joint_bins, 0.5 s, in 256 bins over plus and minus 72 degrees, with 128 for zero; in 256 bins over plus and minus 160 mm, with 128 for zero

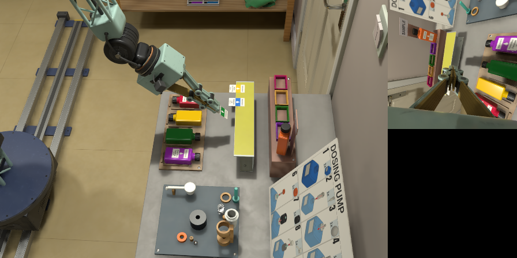R joints 7 52 109 -7 -26 90, 997 -98 136, 70 -3 -71, -71 -3 -70, 0. Torso joints 166. Camera 1080 -990 1204, -10 60 -80, 99 8 -6

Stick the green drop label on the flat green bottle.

131 126 120 151 173 102 0 128
